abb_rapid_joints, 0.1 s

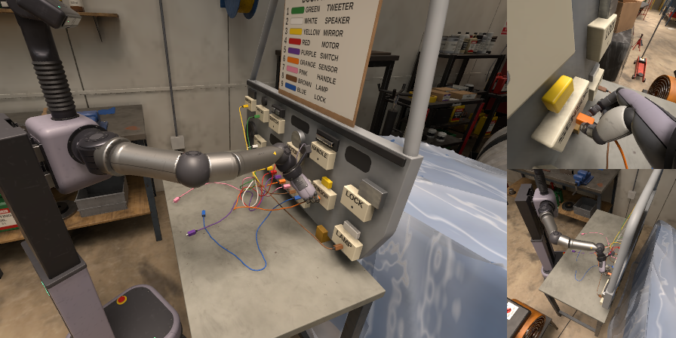R joints 97 75 75 68 -123 -68 141, 520 -599 176, 63 -13 -77, -49 -83 -26, 1, tips 10 30 103, 13 50 106, 5 38 53, -8 36 47. Torso joints 806. Base. Camera -178 -885 673, 69 55 -48, 63 -77 3
MoveAbsJ [96.7,74.8,74.7,67.8,-123.2,-67.9,140.6], vmax, fine, tool0;
g_MoveTo 1.3;
Set_thumb [9.6,30.1,102.8];
Set_index [13.0,50.2,105.9];
Set_middle [5.2,37.7,52.8];
Set_ring [-8.4,36.3,46.5];
Set_torso [806.3];
Set_base [0.0,0.0,0.0];

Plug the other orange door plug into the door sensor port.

MoveAbsJ [96.3,73.9,74.6,66.7,-122.9,-66.8,140.5], vmax, fine, tool0;
g_MoveTo 0.0;
Set_thumb [12.4,39.2,99.8];
Set_index [14.9,37.4,101.0];
Set_middle [5.2,37.7,52.7];
Set_ring [-8.4,35.9,46.9];
